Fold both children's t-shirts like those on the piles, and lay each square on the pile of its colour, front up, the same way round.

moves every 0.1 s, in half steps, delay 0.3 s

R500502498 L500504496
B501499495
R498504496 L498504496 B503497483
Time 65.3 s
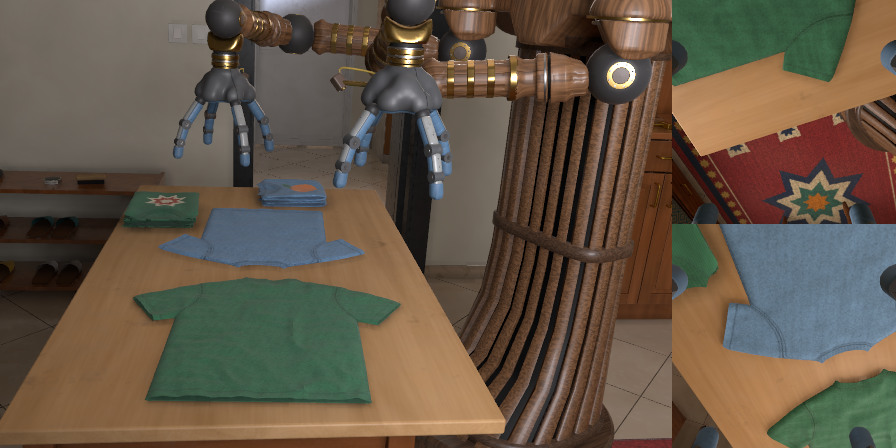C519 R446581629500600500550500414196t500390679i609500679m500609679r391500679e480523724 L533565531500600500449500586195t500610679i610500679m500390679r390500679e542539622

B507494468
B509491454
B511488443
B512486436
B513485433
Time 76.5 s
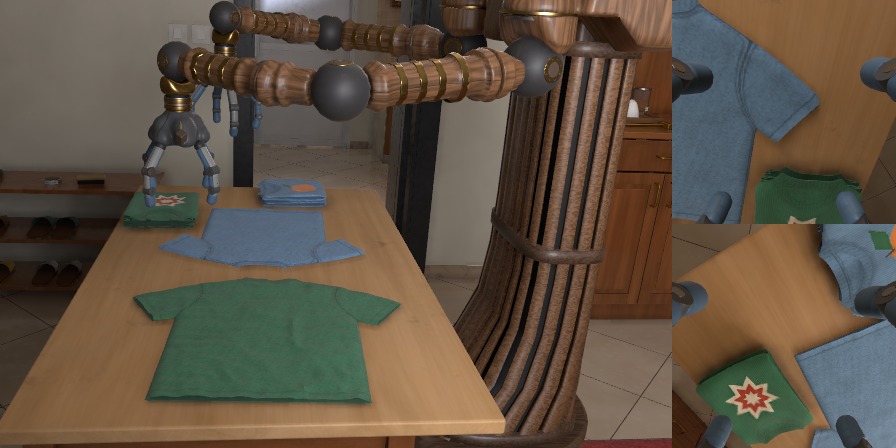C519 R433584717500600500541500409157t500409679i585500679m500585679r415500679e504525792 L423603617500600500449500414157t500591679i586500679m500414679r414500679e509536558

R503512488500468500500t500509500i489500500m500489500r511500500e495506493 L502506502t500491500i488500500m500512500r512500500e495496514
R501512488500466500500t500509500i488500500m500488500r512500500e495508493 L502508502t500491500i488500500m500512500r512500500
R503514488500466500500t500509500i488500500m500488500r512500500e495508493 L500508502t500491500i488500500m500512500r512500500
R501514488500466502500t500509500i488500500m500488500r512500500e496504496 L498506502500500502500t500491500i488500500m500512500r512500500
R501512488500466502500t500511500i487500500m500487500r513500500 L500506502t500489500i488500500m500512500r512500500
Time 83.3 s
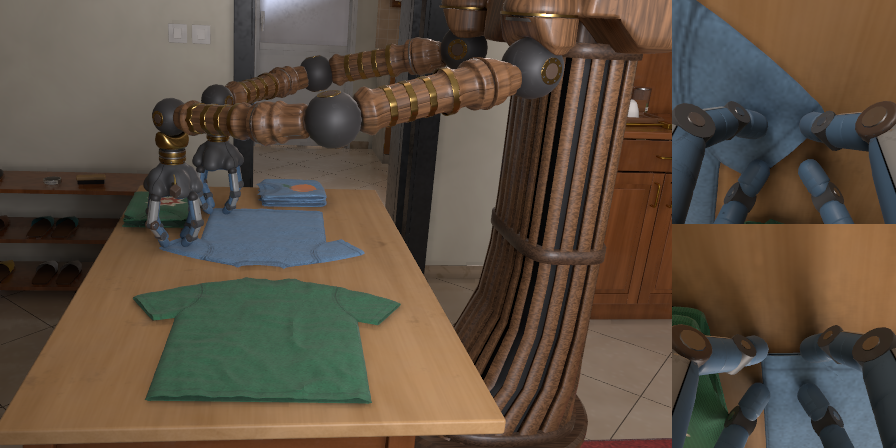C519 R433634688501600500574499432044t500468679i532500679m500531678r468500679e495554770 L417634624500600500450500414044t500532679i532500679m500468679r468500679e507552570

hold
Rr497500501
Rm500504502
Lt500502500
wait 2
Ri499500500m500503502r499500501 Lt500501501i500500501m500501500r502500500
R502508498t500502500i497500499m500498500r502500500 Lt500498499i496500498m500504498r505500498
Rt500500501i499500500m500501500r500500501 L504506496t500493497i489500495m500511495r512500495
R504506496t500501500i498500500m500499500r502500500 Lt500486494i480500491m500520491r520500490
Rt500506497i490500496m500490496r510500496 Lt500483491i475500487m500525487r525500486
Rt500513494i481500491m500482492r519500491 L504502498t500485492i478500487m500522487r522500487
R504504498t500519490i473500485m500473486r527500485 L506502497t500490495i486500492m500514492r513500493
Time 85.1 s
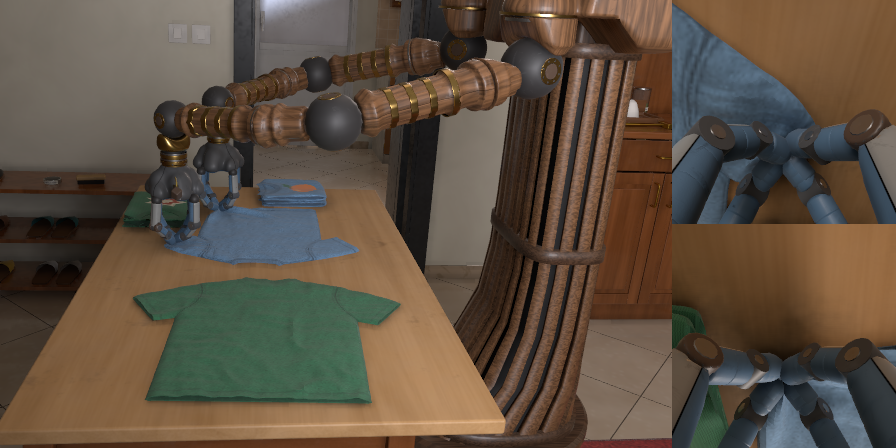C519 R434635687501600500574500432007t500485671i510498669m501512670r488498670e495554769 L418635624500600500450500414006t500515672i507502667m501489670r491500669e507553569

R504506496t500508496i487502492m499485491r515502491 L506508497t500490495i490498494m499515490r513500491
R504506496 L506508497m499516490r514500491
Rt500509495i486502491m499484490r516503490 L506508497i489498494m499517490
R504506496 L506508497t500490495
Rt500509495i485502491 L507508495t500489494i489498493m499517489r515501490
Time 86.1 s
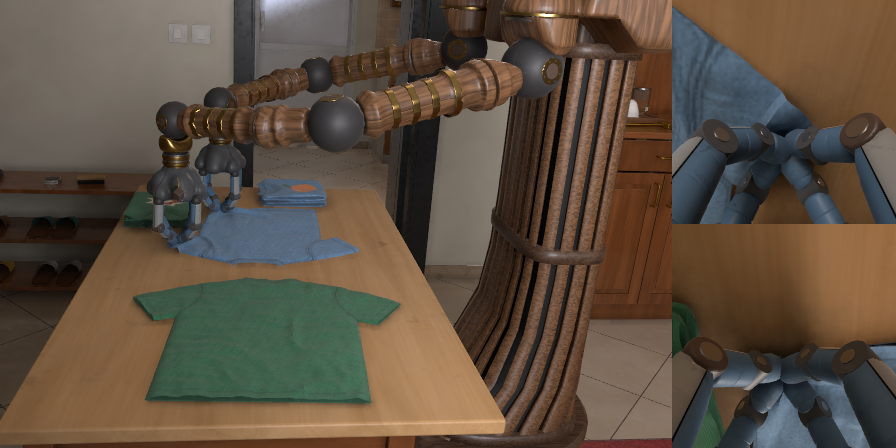C519 R435635686500600500573500432004t500487673i509498671m502510671r489497671e495555769 L419635623499600500450500414005t500514673i506502669m501489672r492499671e508553567

R507504495 L506508497t500489493
Rt500511494m498482488r518503489 L506508497
R506506497i484502489 L506506497
R507506495i483502489 L506506497
Rt500511493m498481488r519503488 L506508497
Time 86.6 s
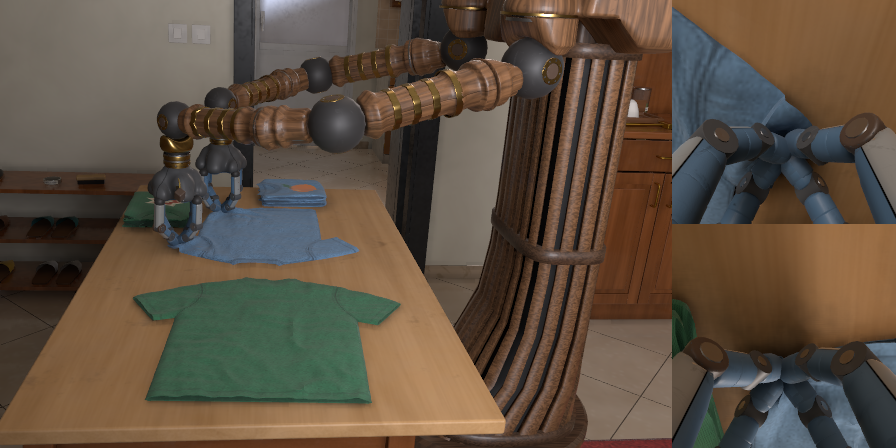C519 R435635686500600500573500432004t500487673i509498671m502510672r489497672e495555769 L420635623499600500450500414005t500514673i506502669m501489672r492499671e508553566

hold
Rt500512493i482502488m498481487
L504506496
Rr519503487
Rm498480487
Rr520503487
hold
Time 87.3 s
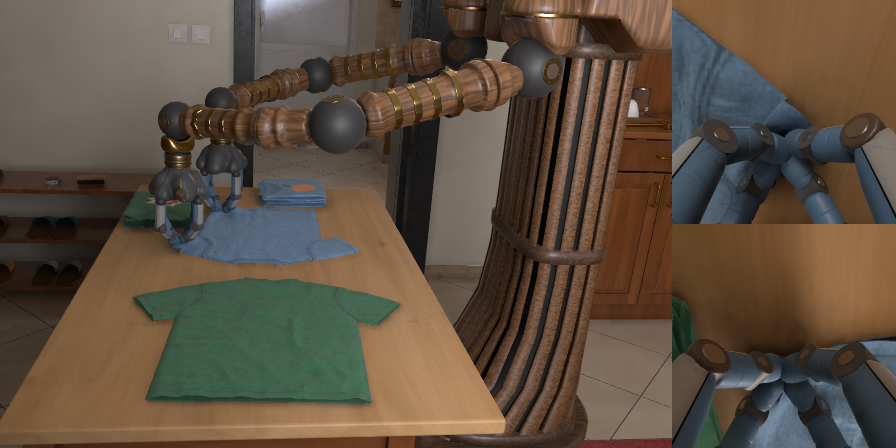C519 R436635685500600500573500432004t500487674i509498672m502510673r490497672e495555769 L420635622500600500450500414005t500514673i506502669m501489672r492499671e509554566

Rt500513492i481502487m498480486
hold
R504504498 L504502498
R504500498 L504492498
R504496498 L504482498
R504490498m498479486 L506474501t500488493
R504486500 L508470501
R504484500r520503486 L512470501m499519488
R506482501 L516470501
R506482501 L518470502i487498492
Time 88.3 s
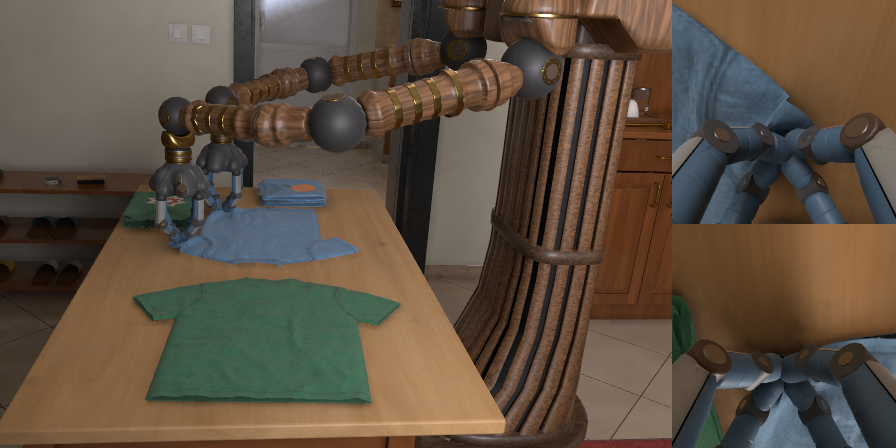C519 R436634685501600500574500432004t500487674i509498672m502510673r490497673e495554769 L421632622500600500450500414005t500514673i506502669m501489672r492499671e509552564

R506484501 L522468500r517501489e499476492
R508484501 L524470500
R508486501 L528472501t500487492
R508488501 L532474503m499520487
R510488501 L534476501
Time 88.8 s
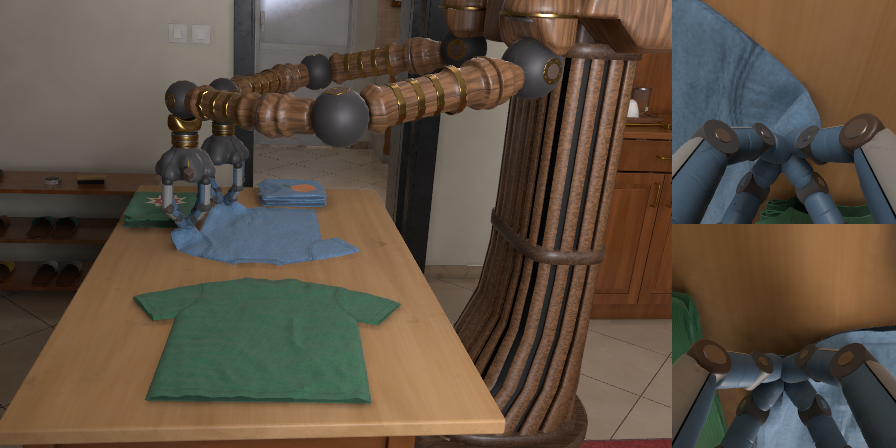C519 R437629686500600500574500432004t500487674i509498672m502510673r490497673e496552771 L425623623500600500450500414005t500514674i506502670m501489673r491500671e510548560

R510488501 L534480503i486498491r518500488
R508492501 L534484503t500486492
R508494501 L534486501
R510494501 L534490501i486498490
R510496501 L532494501t500486491i485498490m499521486r519500487
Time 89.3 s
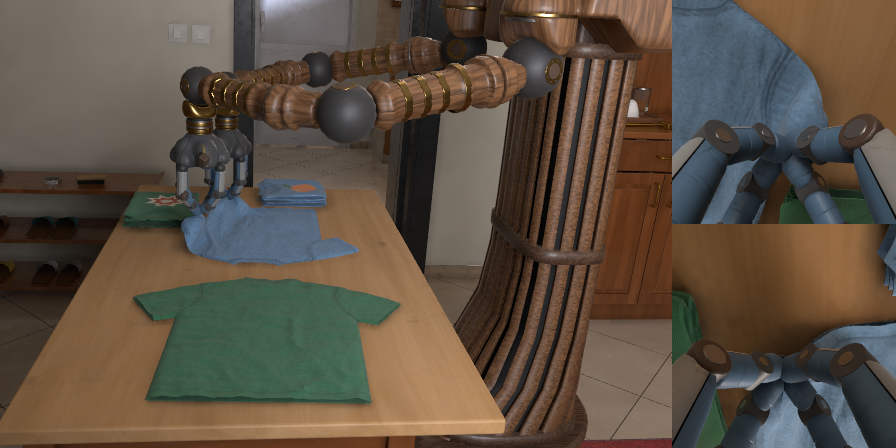C519 R439625686501600500574500432004t500487674i509498672m502510673r490497673e496551773 L433615624499600500450500414005t500514674i506502670m501489673r492500672e513546554

R508498501 L528496501e500490496
R506498501 L524498500
L516500499t500485491
hold
Lm499522485
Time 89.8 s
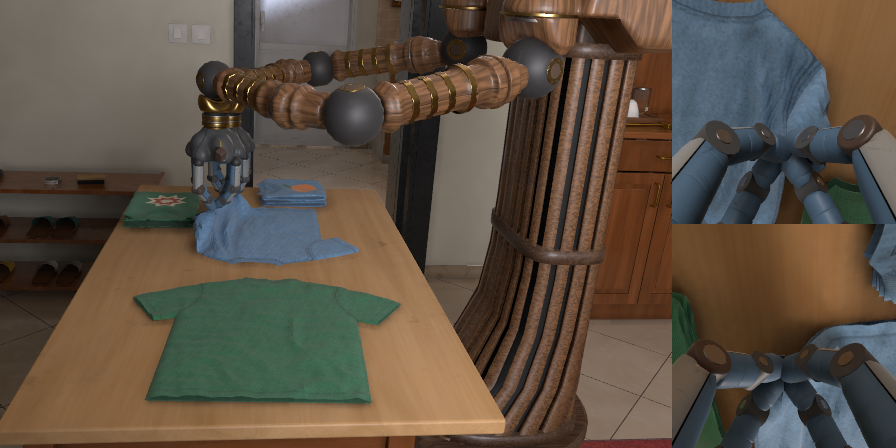C519 R441624687501600500574500432004t500487674i509498672m502510673r490497673e497550774 L442613625500600500450500414005t500514675i506502670m501489673r492499672e516545549

hold
Li484498489r520501486
R504500498
R506498499500500502500 L506498499500500502500
R508494501499500506500 L512494497499500506500t500485490
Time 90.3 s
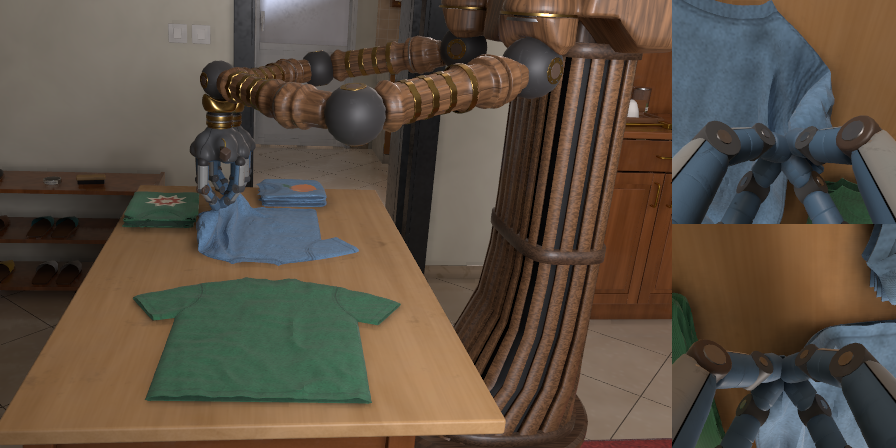C519 R441624687501600500574500432004t500487674i509498672m502510673r490497673e497550774 L443613625500600500450500414005t500514675i506502671m501489674r492499673e516545548

R510492503499500508500e505488516 L518490498499500508500
R510492503499500508500 L522490498499500508500
R512492505499500510500 L524492496499502508500
R514492503499500510500 L524494496499500510500
R514494503499500510500 L526496498499500512500
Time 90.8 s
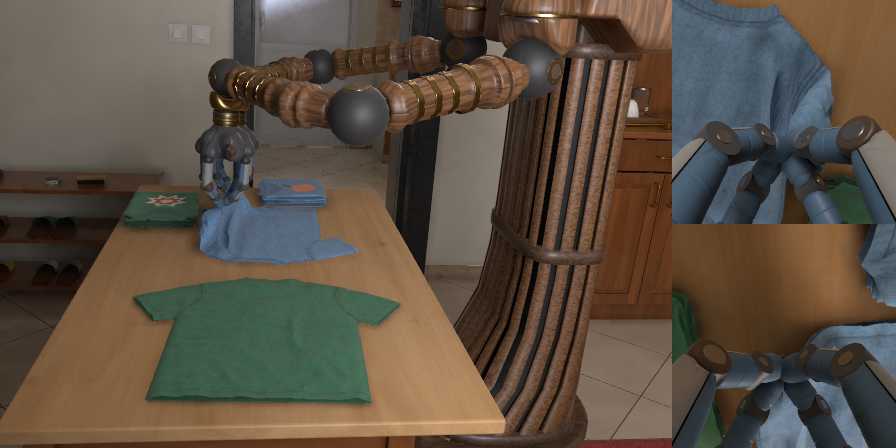C519 R442622688496600500574503432004t500487674i509498672m502510673r490497673e497549777 L446611625495600500450498414005t500514675i506502671m501489674r492499673e518545546

R514494505499500512500 L528498499499500512500
R516496505499500514500 L530500499499500512500e511496485
R516498505499500514500 L532502499499500512500e512490483
R516500503499500512500 L532504499499500512500e511498485
R516502503501502512500 L532508499499500512500e513508485
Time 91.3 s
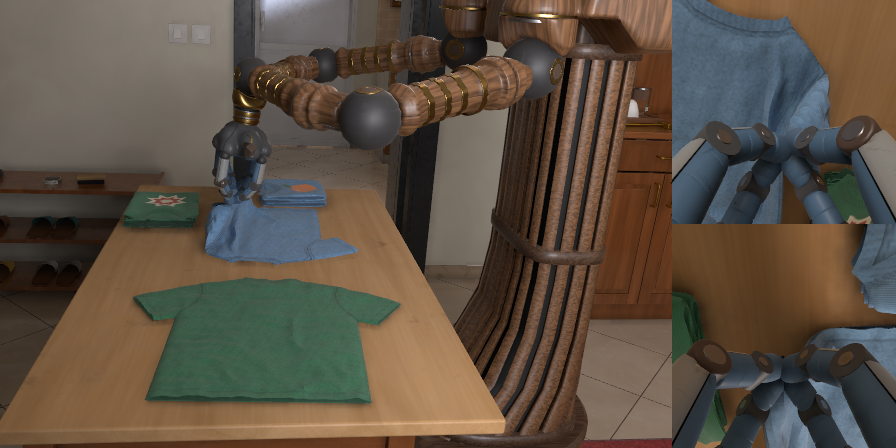C519 R445620689485599498573510432004t500487674i509498672m502510673r490497673e500549783 L452609625485599499450491414005t500514675i506502671m501489674r492499673e522545540

R516504503501500514500 L532510501499502512500e513506485
R516504501499500514500 L530512499499500514500
R516506503499500514500 L530514501499500514500
R516508503499500514500 L530518501499500512500
R516508501499500514500 L528520501499500512500
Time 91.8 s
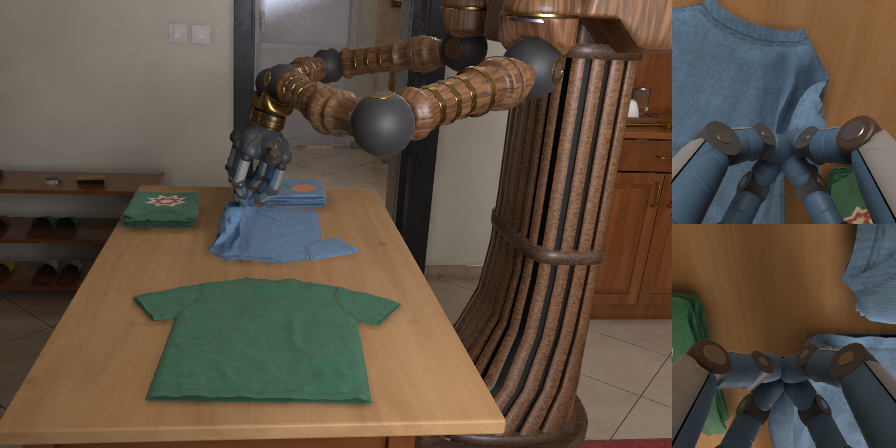C519 R449620691473596498571519432004t500487674i509498672m502510674r490497673e504549788 L460610625472596497451484414005t500514675i506502671m501489674r492499673e527546534

R514510501499500512500 L526522500499500512500
R512512499499500510500 L522522500499500510500
R510510499499500508500 L520522500499500508500
R510510499499500506500 L518522500499500506500
R510512501 L518520502
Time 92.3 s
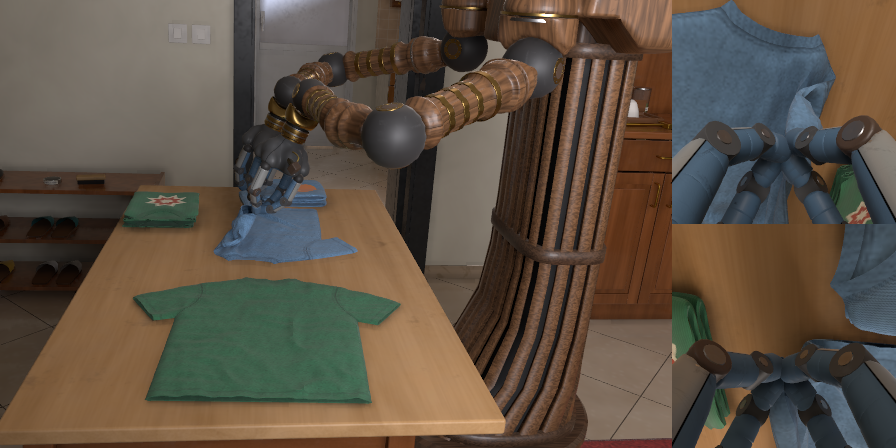C519 R452622692462592496568526432004t500487674i509498672m502510674r490497673e508552793 L467615626462592496454477414005t500514675i506502671m501489674r492499673e532551531

R506510501 L514518501
R506508499 L512516501
R504506498 L508512499
hold
hold
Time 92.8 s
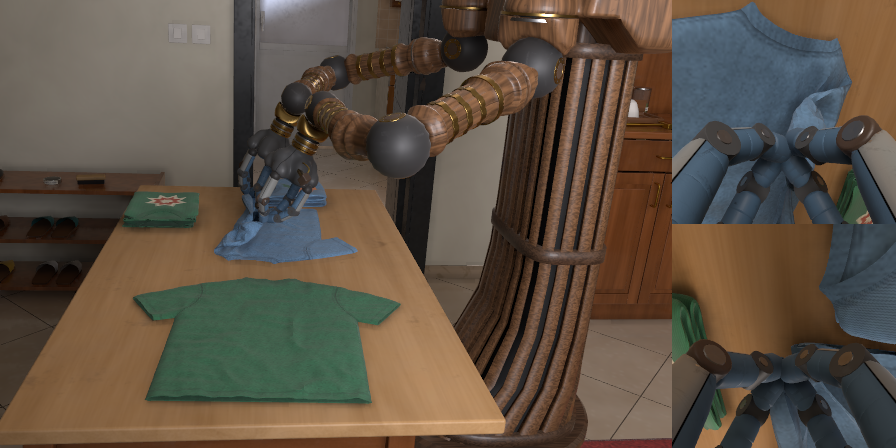C519 R453625692458591496567528431004t500487674i509498672m502510674r490497673e510555794 L471620627458591496455475415005t500514675i506502671m501489674r492499673e534555530

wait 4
R500502496502500502500 L504502498
R500502496501500506500 L506504497500500502500
R499504494499500508500 L509506495
R499504494499500508500 L508508497500500502500
R499504494499500508500 L508508497500500504500
